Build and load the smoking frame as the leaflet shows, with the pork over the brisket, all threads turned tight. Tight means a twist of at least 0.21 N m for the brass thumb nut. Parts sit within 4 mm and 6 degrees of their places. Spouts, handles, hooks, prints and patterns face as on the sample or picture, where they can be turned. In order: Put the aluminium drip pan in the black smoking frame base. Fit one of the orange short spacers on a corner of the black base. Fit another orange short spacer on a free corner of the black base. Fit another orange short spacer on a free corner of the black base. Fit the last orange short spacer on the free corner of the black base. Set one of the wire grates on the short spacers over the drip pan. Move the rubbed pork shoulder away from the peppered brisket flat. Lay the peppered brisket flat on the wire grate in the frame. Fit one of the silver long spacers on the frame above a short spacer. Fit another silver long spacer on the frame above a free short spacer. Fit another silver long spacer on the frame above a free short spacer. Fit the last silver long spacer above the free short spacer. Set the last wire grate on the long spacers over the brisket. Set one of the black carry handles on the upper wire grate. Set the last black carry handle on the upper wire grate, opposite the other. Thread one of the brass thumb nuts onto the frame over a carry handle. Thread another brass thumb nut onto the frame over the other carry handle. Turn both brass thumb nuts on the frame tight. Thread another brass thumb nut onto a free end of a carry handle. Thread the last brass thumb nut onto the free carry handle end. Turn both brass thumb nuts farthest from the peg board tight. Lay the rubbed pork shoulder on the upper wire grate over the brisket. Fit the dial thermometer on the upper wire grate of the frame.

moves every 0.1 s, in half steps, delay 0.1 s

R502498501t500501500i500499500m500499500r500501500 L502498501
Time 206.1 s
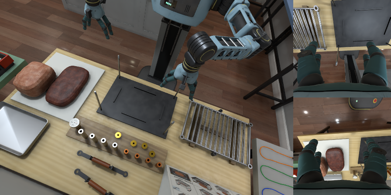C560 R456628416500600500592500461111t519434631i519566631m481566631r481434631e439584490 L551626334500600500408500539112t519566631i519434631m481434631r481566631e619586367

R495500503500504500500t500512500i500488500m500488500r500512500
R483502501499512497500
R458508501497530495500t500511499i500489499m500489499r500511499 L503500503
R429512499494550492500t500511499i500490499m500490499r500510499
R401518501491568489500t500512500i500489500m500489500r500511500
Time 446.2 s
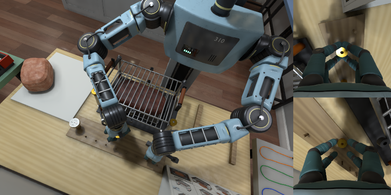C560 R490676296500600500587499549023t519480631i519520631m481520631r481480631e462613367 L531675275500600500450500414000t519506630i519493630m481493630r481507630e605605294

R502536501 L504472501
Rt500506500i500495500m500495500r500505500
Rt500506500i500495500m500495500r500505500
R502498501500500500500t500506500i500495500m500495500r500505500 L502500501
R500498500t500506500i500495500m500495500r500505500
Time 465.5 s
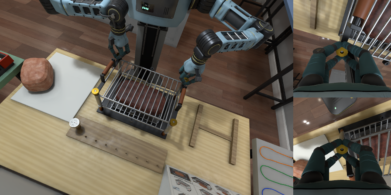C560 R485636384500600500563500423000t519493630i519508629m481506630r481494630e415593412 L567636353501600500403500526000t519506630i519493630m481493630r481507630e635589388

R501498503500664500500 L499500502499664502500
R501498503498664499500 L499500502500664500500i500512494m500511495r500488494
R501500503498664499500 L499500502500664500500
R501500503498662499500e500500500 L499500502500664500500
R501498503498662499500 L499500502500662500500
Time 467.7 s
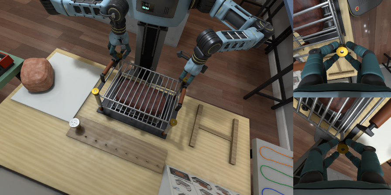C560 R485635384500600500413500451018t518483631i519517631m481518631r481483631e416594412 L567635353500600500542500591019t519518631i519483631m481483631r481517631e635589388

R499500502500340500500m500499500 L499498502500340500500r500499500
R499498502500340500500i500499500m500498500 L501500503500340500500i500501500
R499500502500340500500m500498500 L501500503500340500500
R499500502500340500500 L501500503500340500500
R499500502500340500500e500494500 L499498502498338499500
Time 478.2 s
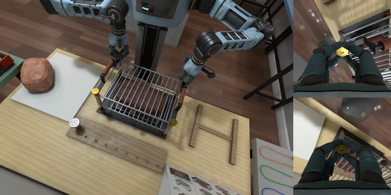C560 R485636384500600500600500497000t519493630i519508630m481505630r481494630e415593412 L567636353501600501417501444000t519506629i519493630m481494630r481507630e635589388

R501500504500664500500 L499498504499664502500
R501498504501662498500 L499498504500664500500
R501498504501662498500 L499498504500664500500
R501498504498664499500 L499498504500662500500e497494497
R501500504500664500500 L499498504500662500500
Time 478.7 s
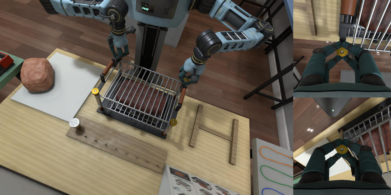C560 R485636384500600500545500411000t519493630i519507630m481506630r481494630e415594412 L567636353501600500411500546000t519506629i519493630m481494630r481507630e635589388

R503500505500664500500 L499498504499662502500
R503500503498664499500 L499500504499664502500
R503498503498662499500 L499500502499664502500
R503498503498662499500e501500498 L499498502500664500500
R503498503498662499500 L499498502500664500500
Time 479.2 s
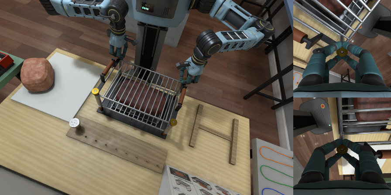C560 R485636384499600500443499418000t519494630i519508630m481506630r481494630e416595412 L567636353500600500498500600000t519506629i519493630m481494630r481507630e635589388

R503500503500664500500 L499498504500664500500e495498496
R503500503500656500500 L499500504500656500500
R501500503498616499500 L499500504500616500500
R501498503498570499500 L499498504500570500500
hold
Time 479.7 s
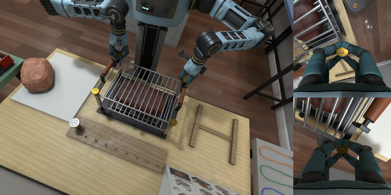C560 R485636384499600500400499493000t519494630i519508630m481506630r481494630e416595412 L567636353500600500577500564000t519506629i519493630m481494630r481507630e635589388

hold
hold
hold
R501498503500496500500 L499498502500496500500t499495498i500510495r500489495
R501496503500484500500t499502499i500495497m500494497r500505497 L499496502500484500500t499499499i500506497m500505497r500494497
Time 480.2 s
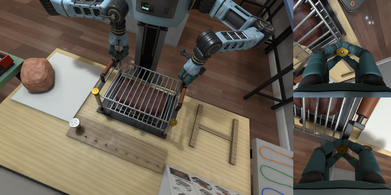C560 R485636384499600500400499498000t519494630i519508630m481506630r481494630e416595412 L567636353500600500580500560000t519506629i519493630m481494630r481507630e635589388

R501496503500444500500t499495501i500503500m500504500r500496500 L499496502500446500500t500506501i500497500m500496500r500503500
R501496503500400500500t499490501i500508501m500510500r500490501 L499496502500402500500t500510502i500490501m500490501r500509501
R501496503500366500500t499489501i500508501m500511501r500489501 L501496503500366500500t500510501i500489501m500490501r500510500
R499498502500350500500t500491501i500507501m500511501r500491501 L501498504500348500500i500489501m500491501r500510500e500498500
R500500500500344500500t500497500i500503500m500508500r500496500 L501500503500342500500t500502500i500495500m500496500r500507500
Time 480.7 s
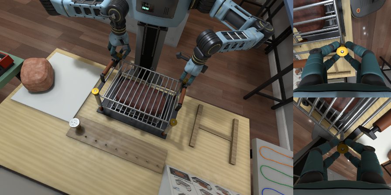C560 R485636384499600500419499442017t519483631i519516631m481516631r481484631e416595412 L567636353500600500532500595018t519517631i519483631m481484631r481516631e635589388

R500500500500340500500m500502500r500499500 L499500502500340500500i500499500m500499500r500502500
R499500502500340500500t500501500m500499500 L499500502500340500500r500499500
R499500502500338500500m500498500 L499498502500340500500
R499500502500340500500 L499498502500340500500e497498497
R499500502500340500500e498492499 L499498502500340500500
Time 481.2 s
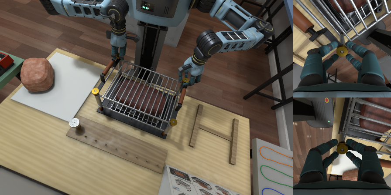C560 R485636384500600499510499401018t519483631i519517631m481518631r481483631e416594412 L567636353500600501434500575019t519517631i519482631m481483631r481518631e635589388

R499498502502340501500 L499498502500340500500
R499498502502340501500 L499498502500340500500
R499498502502338501500 L499500504501338498500
R499500502500338500500 L499500504501338498500
R499500502500338500500 L499500502501338498500e497498497
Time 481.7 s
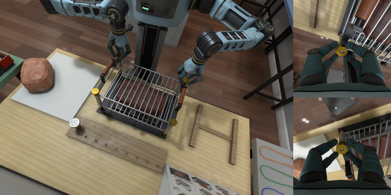C560 R485636384500600500592500460018t519483631i519517631m481518631r481483631e415593412 L567636353500600501402500479019t519517631i519482631m481483631r481517631e635589388

R499500502500340500500 L499498502498340499500
R501500503500340500500 L499498502498340499500
R501498503500340500500 L501498503500340500500
R501498503500340500500e501496498 L501500503500340500500
R499498502500340500500 L499500502500338500500
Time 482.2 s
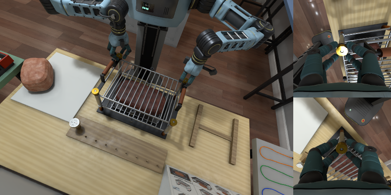C560 R485636384500600500580500560018t519483631i519517631m481518631r481483631e415593412 L567636353500600500470500405019t519517631i519482631m481483631r481517631e635589388

R499500502500340500500 L499500502500338500500
R499500502500338500500 L499498502500338500500e495498496
R501500503500338500500 L499498502500340500500
R501500503500338500500 L499498502500340500500
R501498503498340499500e497494501 L499498502500340500500
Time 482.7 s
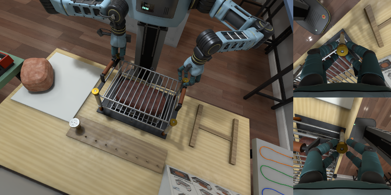C560 R485636384500600501476499597018t519483631i519517631m481518631r481483631e416593412 L567636353500600500576500435019t519517631i519482631m481483631r481517631e635589388

R499498502498346499500t500505500i500495500m500495500r500504500 L501498503500346500500t500495500i500504500m500505500r500496500
R499498504498380499500 L501498503500380500500
R499500504500422500500t500505500i500495500m500495500r500504500 L501500503500422500500t500495500i500504500m500505500r500496500
Rt500505500i500498500m500495500r500504500 Lt500495500i500504500m500505500r500496500
R499500502500496500500t500505500i500500499m500495500r500504500 L499500502500496500500t500495500i500504500m500505500r500496500
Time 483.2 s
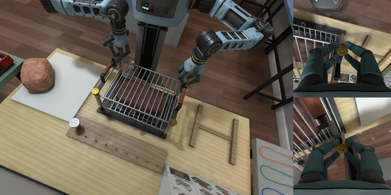C560 R485636384500600500424500565009t519488631i519514631m481512631r481487631e415592412 L567636353500600500600500492009t519511631i519487631m481488631r481513631e635589388

R502500501500544500500t500499500m500495500r500504500 L499500502500544500500t500495500i500504500m500501500r500496500
R501502503500592500500m500495500r500504500 L499502502500592500500t500494500i500504501m500499500r500496501
R499502502500630500500m500499500r500504500 L499502502500628500500i500504500r500496500e497494497
R499502502500650500500i500501501r500504501e500502500 L499502502500650500500t499498499i500501499m500503499r500499499
R499500502500658500500t500502499m500498499r500501500 L499500502500658500500t499496497i500506497m500508497r500494497
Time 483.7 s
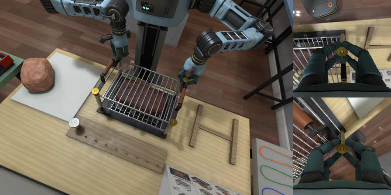C560 R485636384500600500468500595012t519487632i519515631m481509631r481493631e415593412 L567636353500600500582500442000t519506632i519490631m481489631r481509631e635589388

R499500502500660500500t500506498i500495498m500493497r500504498 L497500501500662500500t499493496i500510495m500513495r500490495
R499500502500662500500t500509497i500489496m500488495r500508495 L497500503500662500500t500492496i500513494m500514494r500488494
R499500502500664500500t500510496i500488495m500486494r500511494e501496498 L499500504500664500500r500489495
R499498504500664500500m500488494 L499498504500664500500i500511495
R499498504500664500500m500488494 L499498504500664500500t499493497
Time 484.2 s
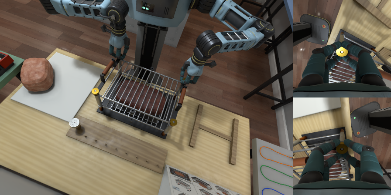C560 R485636383500600500567500574006t519489631i519511630m481505630r481493630e415593412 L567636353500600500489500401000t519505630i519492630m481493630r481507630e635589388

R501498504500662500500 L499498504500664500500
R501498504500662500500 L499498504499664502500e500498500
R501498504500664500500 L499498504499664502500
R501498504500664500500 L499498504499662502500
R501498504500664500500 L501498504500662500500
